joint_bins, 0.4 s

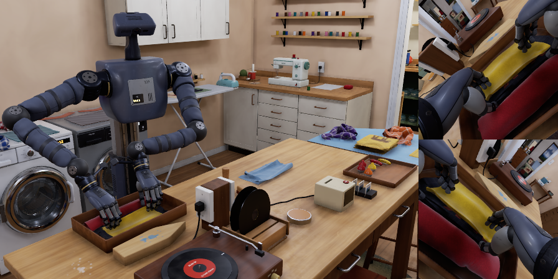R joints 49 73 -84 102 55 -22 25, 484 -336 33, 1 6 -100, 93 37 3, 42, tips 15 18 124, 21 76 126, 4 75 126, -13 76 122, -28 78 109. L joints 48 -8 -89 80 9 -86 90, 448 -176 33, 3 -6 -100, -100 0 -3, 42, tips 15 -19 125, 21 -75 126, 4 -76 126, -13 -76 121, -27 -78 109. Torso joints 817. Base. Camera 1726 -776 734, -78 55 -30, 58 81 -2

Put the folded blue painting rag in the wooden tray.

147 127 115 127 147 120 118 112 128 128 128 128 128 128 128 128 128 128 128 128 128 128 128 131 129 134 130 135 127 123 111 128 128 128 128 128 128 128 128 128 128 128 128 128 128 128 128 128 128 128
